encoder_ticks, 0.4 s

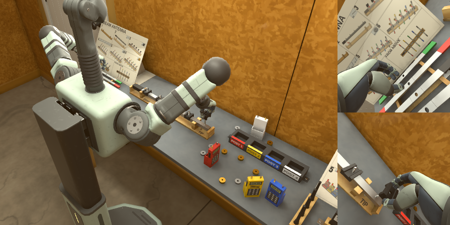R joints 129 25 34 121 38 23 -7, 499 -160 121, 1 0 -100, 100 1 1, 31, tips 13 17 104, 20 61 105, 5 61 105, -8 36 47. L joints 144 67 -16 76 0 -21 -68, 454 599 76, -1 0 -100, -100 0 1, 20, tips 13 -23 105, 20 -56 105, 5 -56 105, -8 -33 56. Torso joints 782. Base. Camera -376 -761 1031, 55 53 -65, 68 -73 -2
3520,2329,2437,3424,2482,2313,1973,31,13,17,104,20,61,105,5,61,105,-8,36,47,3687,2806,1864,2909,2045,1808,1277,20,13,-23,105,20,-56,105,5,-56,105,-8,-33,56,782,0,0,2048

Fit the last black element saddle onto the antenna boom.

3475,2318,2426,3413,2462,2352,1969,16,14,30,101,19,56,104,5,55,103,-8,35,48,3689,2806,1863,2910,2045,1808,1277,20,13,-23,105,20,-56,105,5,-56,105,-8,-33,56,782,0,0,2048
